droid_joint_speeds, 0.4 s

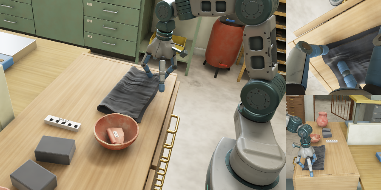R joints 87 -65 17 99 0 64 -40, 424 -308 29, 0 0 -100, 95 31 0, 36, tips 0 -28 158, 123 0 139, 0 28 157, -122 0 139. Torso joints 532. Camera 312 588 578, 14 -79 -59, -96 -25 11

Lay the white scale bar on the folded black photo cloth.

[-0.01, 0.01, -0.02, -0.01, 0.00, 0.03, 0.00, 0.79, 0.000, 0.002, 0.000, 0.000, 0.000, 0.000, 0.000, 0.000, 0.000, -0.003, 0.000, 0.000, 0.000]
